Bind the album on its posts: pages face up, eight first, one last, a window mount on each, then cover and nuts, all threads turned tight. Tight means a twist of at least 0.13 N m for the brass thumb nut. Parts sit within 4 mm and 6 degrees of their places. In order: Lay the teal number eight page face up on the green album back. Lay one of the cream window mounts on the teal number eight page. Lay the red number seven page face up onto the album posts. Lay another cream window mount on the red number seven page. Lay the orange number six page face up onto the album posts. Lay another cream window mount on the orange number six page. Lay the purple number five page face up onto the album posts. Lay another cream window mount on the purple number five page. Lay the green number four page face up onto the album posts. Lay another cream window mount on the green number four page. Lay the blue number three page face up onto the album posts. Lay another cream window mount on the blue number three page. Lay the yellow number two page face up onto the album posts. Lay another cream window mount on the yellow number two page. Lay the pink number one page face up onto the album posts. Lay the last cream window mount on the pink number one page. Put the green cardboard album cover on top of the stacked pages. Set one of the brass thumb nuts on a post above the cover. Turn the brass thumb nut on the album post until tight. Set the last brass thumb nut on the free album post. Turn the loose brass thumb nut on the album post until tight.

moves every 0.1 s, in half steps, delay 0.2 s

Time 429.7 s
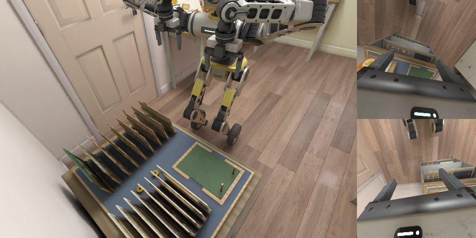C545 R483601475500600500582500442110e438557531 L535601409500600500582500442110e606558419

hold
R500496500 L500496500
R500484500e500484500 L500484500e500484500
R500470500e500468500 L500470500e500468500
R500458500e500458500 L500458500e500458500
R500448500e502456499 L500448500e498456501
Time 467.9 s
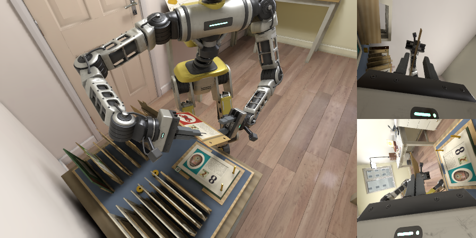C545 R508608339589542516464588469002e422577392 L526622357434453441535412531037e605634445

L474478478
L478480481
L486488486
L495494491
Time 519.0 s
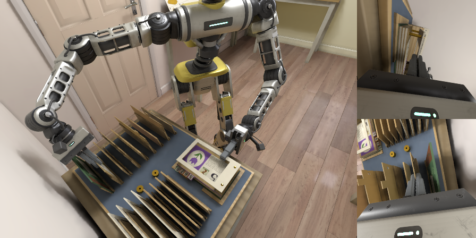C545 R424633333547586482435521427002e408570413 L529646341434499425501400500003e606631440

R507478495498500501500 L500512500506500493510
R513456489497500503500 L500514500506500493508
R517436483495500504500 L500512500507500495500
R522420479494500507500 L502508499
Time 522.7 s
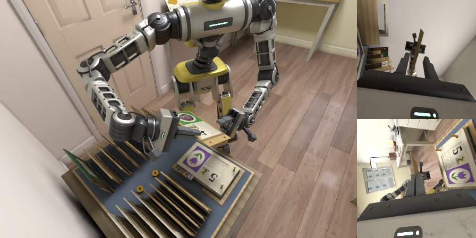C545 R508608339589542516464588469002e422581392 L521618353434453441535412531037e600635444

L493496494
hold
hold
L500500500500502500464
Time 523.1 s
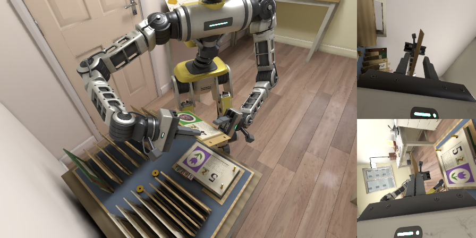C545 R508608339589542516464588469002e422581392 L520617352434453441535412531037e598634442

hold
hold
hold
R500500500500500500513
hold
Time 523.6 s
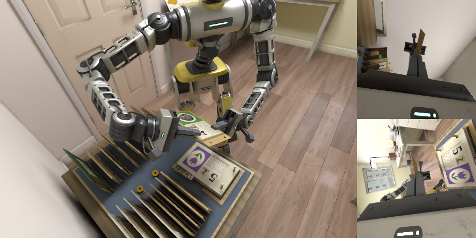C545 R508608339589542516464588469002e422581392 L520617352434453442535412531002e599634442

hold
hold
R493498498
R481492496
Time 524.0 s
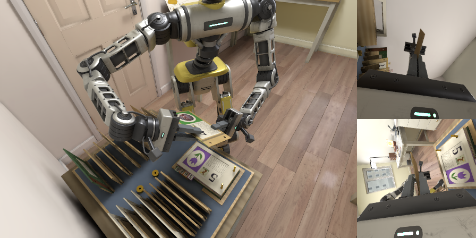C545 R508608339589542516464588469015e422581392 L520617352434453442535412531002e599634442

R465484492 L502502499
R444474487 L503508497503498497500
R436474479493500503500 L505520492508496493500
R440480472484500508500 L509532486513496489500
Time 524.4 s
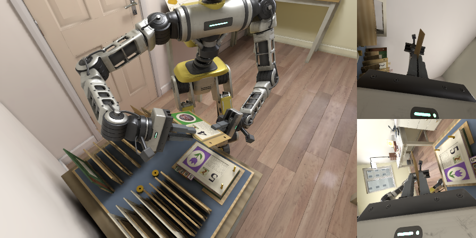C545 R498604337589542516464588468015e420579394 L520618351433455440533411530002e599634442

R450490466477502513500 L515544479517494483500
R458496458472502517500e499482498 L518552474522492479500
R462500457470502518500 L520558473523492476500
R463500454469502519500 L520560473523492476500
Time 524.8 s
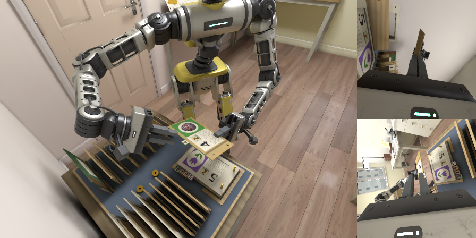C545 R489602330585552508457578456015e420576394 L523627347432470433522405520002e602633442

R461500455469502519500 L520558475523492476500
R461496455467502519500 L517550478520492479500
R461504455469504519500 L513536484516494485500
R458518452469504519500 L508524488509498490500
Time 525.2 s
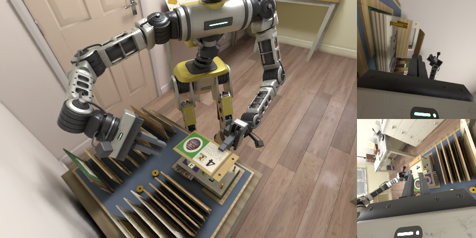C545 R481601320577563493446559440015e420574394 L527639342433493426505400505002e606631440

R453540451470502518500 L504512494505498496500
R448562449472502515500
R450574448473502515500 L498500501500500500500
R455576451475502514500
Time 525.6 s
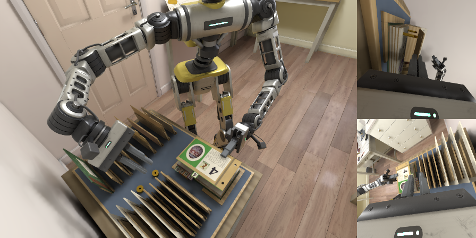C545 R471609310569569477439537430015e420575394 L529642341434500425500400500002e607630439

R470564460483502511500
R485544473490502506500
R499524485495502504500
R500510496
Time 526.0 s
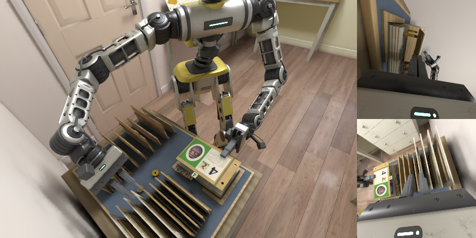C545 R464623301563570466436522426015e423580391 L528642341434500425500400500002e607630439

hold
hold
hold
R504502499 L502502499
R509508495 L502504499
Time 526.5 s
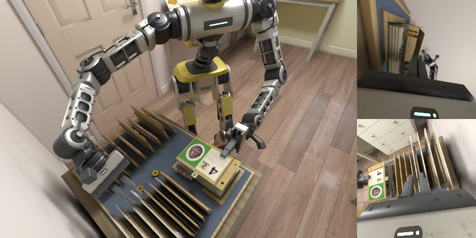C545 R464624301562571466435521427015e423580391 L528642341434500425500400500002e607630439

R518518491 L500508500
R524526489 L500512500
R523526487 L500514500
R521524488 L503512501
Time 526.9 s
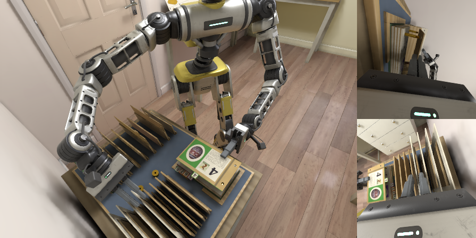C545 R467627299562570466435521427015e426582389 L529644340434500425500400500002e606630439

R516518492 L501508502
R509512495 L500506500
hold
hold
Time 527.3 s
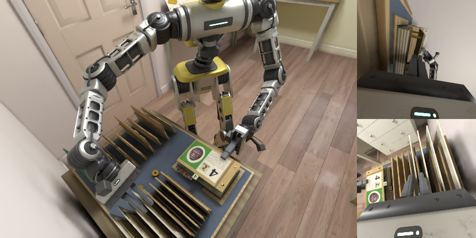C545 R471632297562570466435521427015e429584387 L529646341434500425500400500002e606631440

R500500500500500500485 L500500500
hold
R500500500
hold
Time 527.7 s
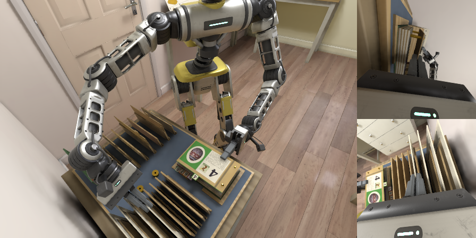C545 R471632297562570466435521427002e429584387 L529646341434500425500400500002e606631440

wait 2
R500488500498500501500 L500504500501502497500
R500474500494500502500 L500508500505502496510
R500450500491500505500 L502510499507500495509
R501430502490500508500 L500510500506500493500
R501416504493500509500 L500506500505500496500
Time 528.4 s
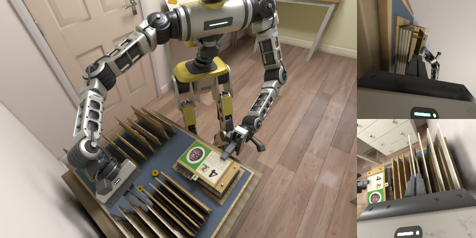C545 R471628297561570464435518426002e427582388 L529647341433503426498400498012e607630439

R507418506495500508500
R518434514503502503500e491466504
R527454526512504498500e493474503
R537476535522504491500
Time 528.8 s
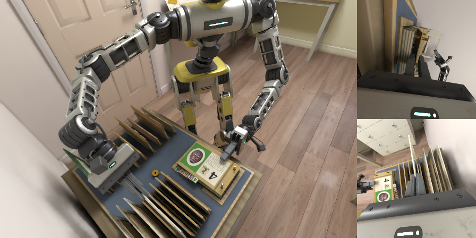C545 R472611298557572460434511426002e423574390 L529648341433506426496400495011e607629438

R546494542529506487500 L501500502
R551500544533506485500 L503500507
R550502545535506484500 L506500517
R550500545535506484500 L510496531
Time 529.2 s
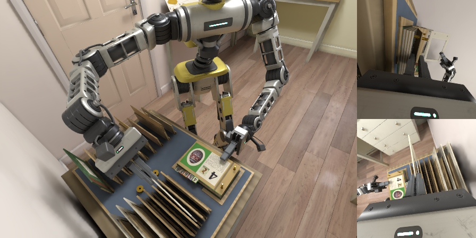C545 R480606306560574471432528432002e423573389 L529648341433506426496400495011e608630438

R550500545533506485500 L513486540
R550498545533506485500 L514468537
R550498545533506485500 L515450528499500503526
R548498546533506485500 L513446517497498510500
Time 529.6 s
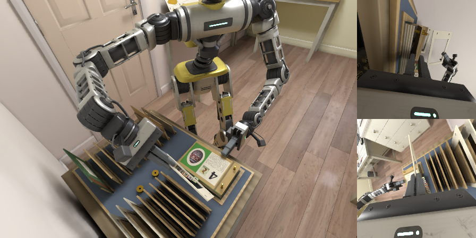C545 R491606316567573486434551446002e425574388 L531646348434506426496400495011e613631445

R548498546533504485500 L509452507494496517500
R549498543533506485500 L503462501492496524500
R549498543533506485500 L501470497491496531500
R543496539529506487500 L503476497491494533500
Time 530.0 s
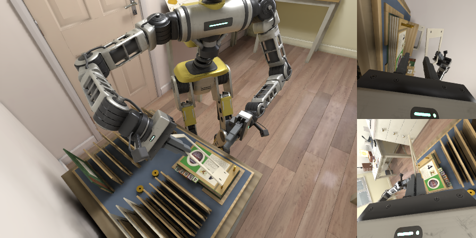C545 R502606326575566501438570464002e425575388 L534635351435498424505400498037e613632450

R536496533525504488500 L505478496491494533500e463516514
R526498524518502491500 L505476496490494534500e465512509
R516500513510502494500 L507476495490494534500e461512509
R507500506 L506478498491494531500
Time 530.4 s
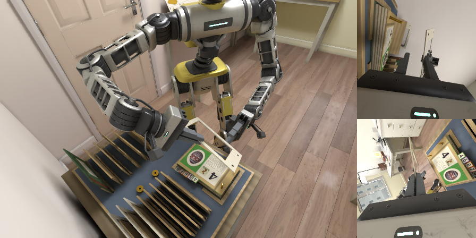C545 R511605334581558511445581482002e426577387 L534630350441478423529405505037e605636453

L506480500492496529500
L504484499494496524500
L502490499496498517500
hold
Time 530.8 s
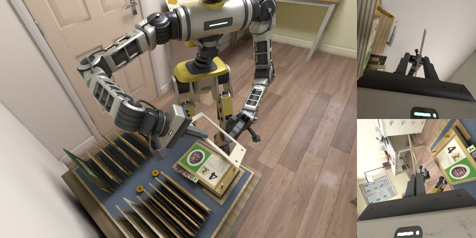C545 R512605335582556512446583485002e426577388 L536625350451460423550414513037e597638454

hold
hold
L497496493
L492490486
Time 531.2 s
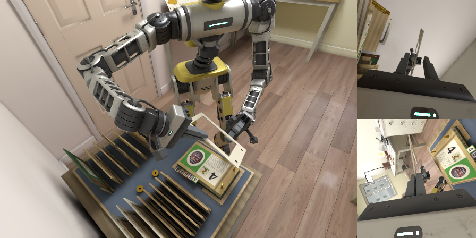C545 R512605335582556512446583485002e426577388 L536624350453456423554417514037e596638454

L488484479
L485482473500498500500
L488484475
L491488482
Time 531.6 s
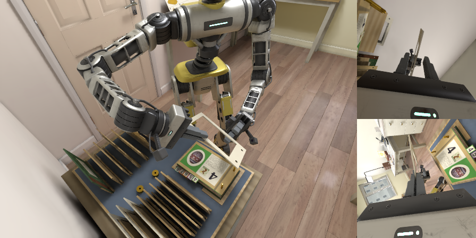C545 R512605335582556512446583485002e426577388 L534621345454456423554417515037e594638450

hold
hold
hold
L500500500500500500464
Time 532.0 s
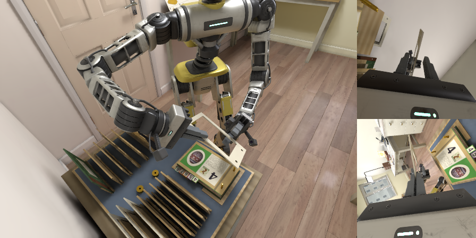C545 R512605335582556512446583485002e426577388 L532620343454456423554417515037e593637448

hold
hold
hold
R500500500501500502521
hold
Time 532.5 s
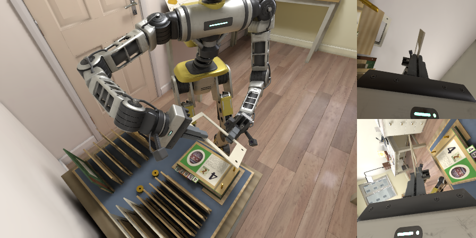C545 R512605335582556512446583485002e426577388 L532620343454456423554417515003e593637448

hold
hold
R496496500
R487490499
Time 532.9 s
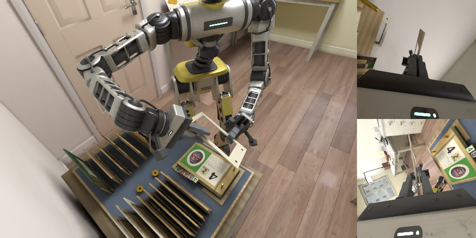C545 R512605335582556512445582485023e426577387 L532620343454456423554417515003e592637448

R470482499 L500504500499500498500
R452474503497496503500 L499510498500502494500
R443478518491492510500 L497518497503502486500
R443490537487488516500 L495530498505502479500
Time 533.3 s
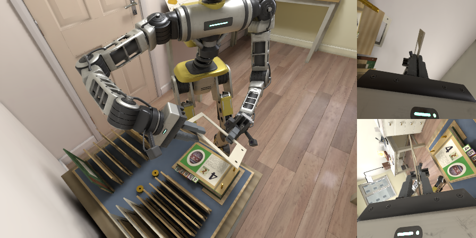C545 R506601335581557512445582484023e424575389 L532621343453457423552416515003e593637448

R447500551482484520500 L493538498506504472500
R448504554480482521500 L492546497506506466500
R449506558481482522500 L492548495507506463500
R449506558479482523500 L492550497508506465500
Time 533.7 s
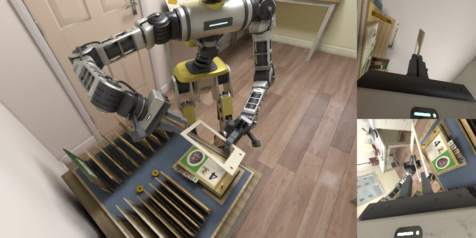C545 R494601345571569512437571468023e416571398 L531629342443471423535407510003e599635446

R447506557479480523500 L492548497507506467500
R447508557480480525500 L494544496507504469500
R448514559481482522500 L497534497505504474500
R444522560483482522500 L497522499504502481500
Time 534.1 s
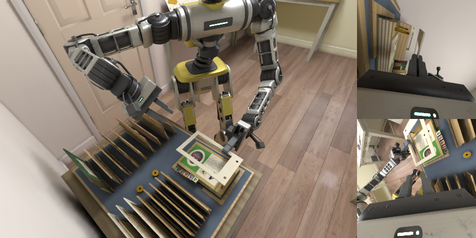C545 R482602357556582509432552448023e409568410 L529639341435490424511401504003e605632442

R439534564483484522500 L499514498
R436546568484484519500 L500504500501500497500
R440550566485486517500e484480596
R446552559487488516500
